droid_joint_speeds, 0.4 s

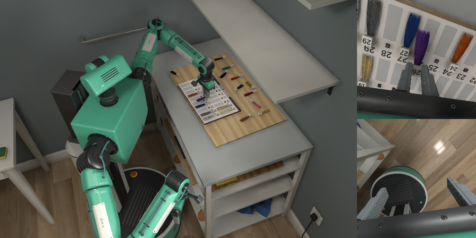R joints 47 51 -42 132 77 -116 67, 424 -254 104, 1 -1 -100, -1 -100 1, 110. L joints 50 100 -64 126 88 -75 -105, 362 494 63, 0 -1 -100, -74 68 -1, 17. Torso joints 546. Base. Camera 689 -875 1389, -24 64 -73, 96 28 -7

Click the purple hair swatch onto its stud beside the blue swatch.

[0.00, 0.00, 0.00, 0.00, 0.00, 0.00, 0.00, 0.00, -0.04, 0.06, -0.05, 0.11, -0.04, 0.08, -0.23, 1.00, 0.001, 0.000, 0.000, 0.000]
